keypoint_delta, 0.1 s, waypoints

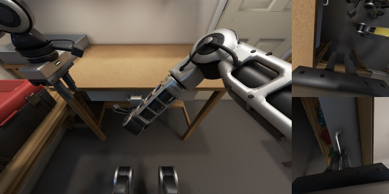R -41 393 346, 0 43 90, -1 -90 43, 10. L -258 233 242, 0 100 0, 1 0 -100, 25. Base. Head 0 47. Camera 423, 0 73 68, 100 0 0

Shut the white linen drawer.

R499499510498489506498507498 L500501501501500498501500498 B500500500
